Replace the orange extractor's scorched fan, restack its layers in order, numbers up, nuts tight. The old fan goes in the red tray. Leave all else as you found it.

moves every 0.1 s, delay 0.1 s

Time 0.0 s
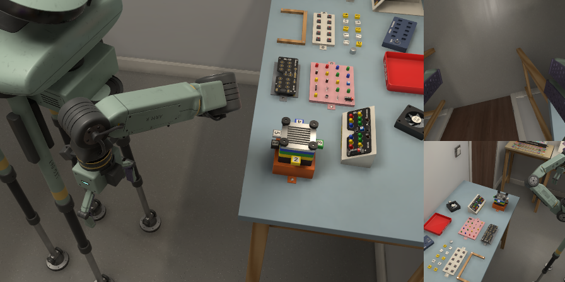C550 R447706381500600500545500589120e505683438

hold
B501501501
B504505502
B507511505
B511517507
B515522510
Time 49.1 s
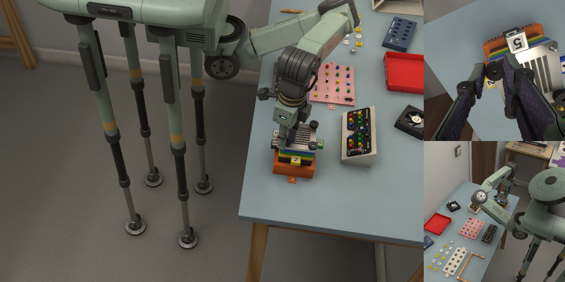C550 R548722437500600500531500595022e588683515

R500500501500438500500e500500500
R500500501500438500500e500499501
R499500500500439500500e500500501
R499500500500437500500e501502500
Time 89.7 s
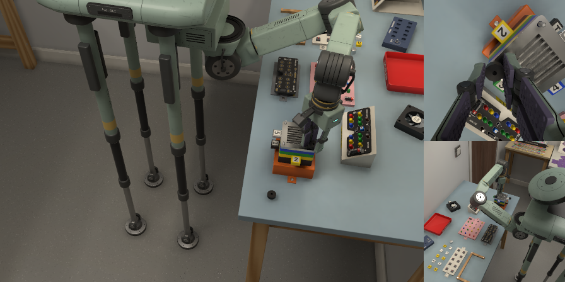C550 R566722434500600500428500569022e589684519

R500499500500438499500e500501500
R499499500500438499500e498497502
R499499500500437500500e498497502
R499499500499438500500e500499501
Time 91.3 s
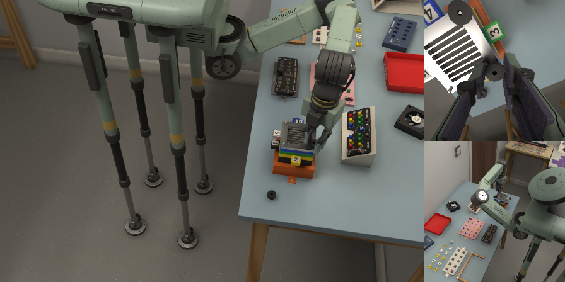C550 R566721435500600500579500439022e586679520

R500500500500500500500
R500498500
R500491500500503500500
R500484499500508500500
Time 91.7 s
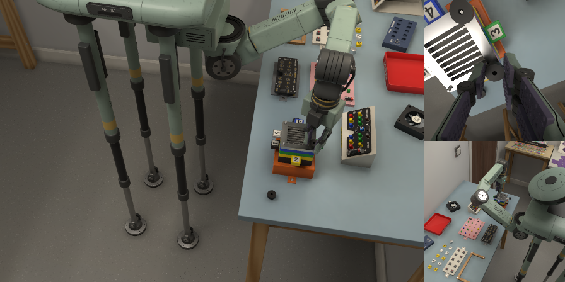C550 R566720435500600500579500438022e586678520

R498483495500524500500
R495487491500542500500
R493492486500554500500e508519473
R492496483500559500500e507522468
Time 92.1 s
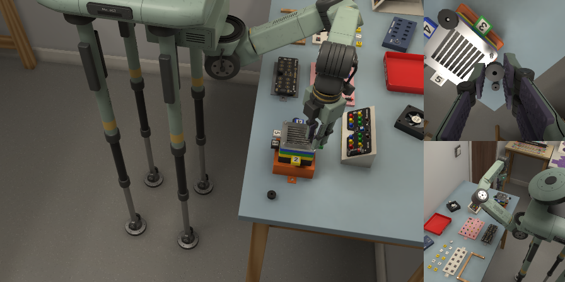C550 R564714431500600500536500407022e587682513

R491502480500561499500e505523467
R490506479500562499500e502519470
R490511479500561500500e498510476
R491515479500561500500e498508480
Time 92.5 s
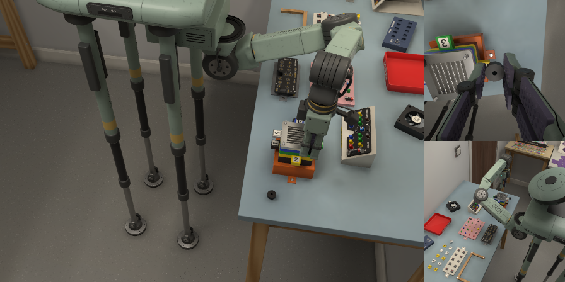C550 R560716423500600500451500413022e588690501

R491520479500561500500e498508483
R490526480500561500500e499511484
R491536481500561500500e501515487
R492545483499560501500e504522489
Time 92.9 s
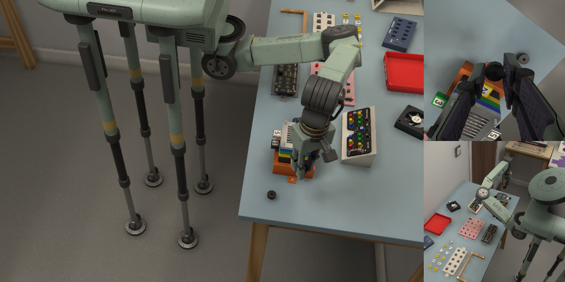C550 R557727414500600501402501482022e588694493

R495551488499551501500e505519495
R497552493500538500500e506520498
R499540497500521500500e506517500
R499528499499509500500
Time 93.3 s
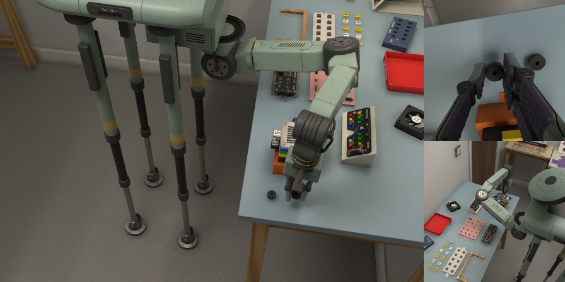C550 R555747410500600501408500538022e590703491

R501512500
R500504501500500500500
hold
hold
R500500500500500500512
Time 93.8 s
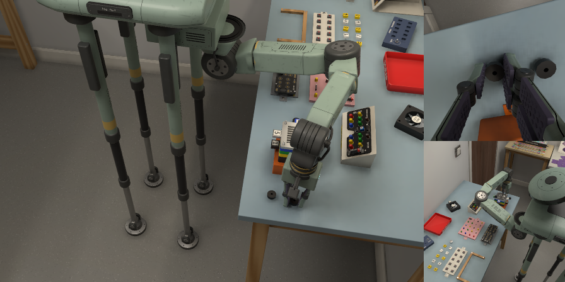C550 R555750410500600500408500540022e591704492

hold
hold
hold
hold
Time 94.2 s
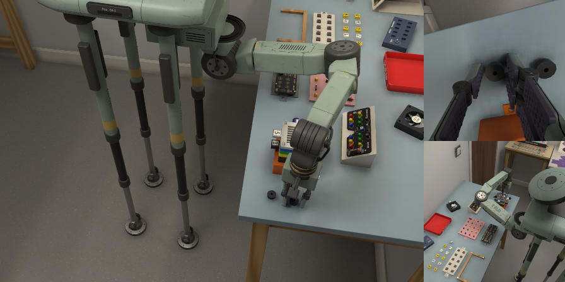C550 R555750410500600500408500540034e591704492

R500497500
R500485500500502500500
R500470501500505500500
R501452504500515500500
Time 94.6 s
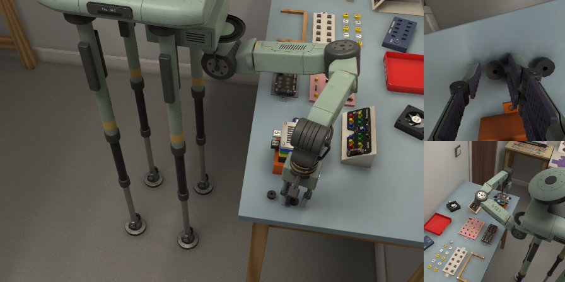C550 R555746410500600500409500541034e590701492

R503441509500527500500
R506439518500540500500e494475510
R509442526501551500500e496476516
R511456532501556500500e500480525
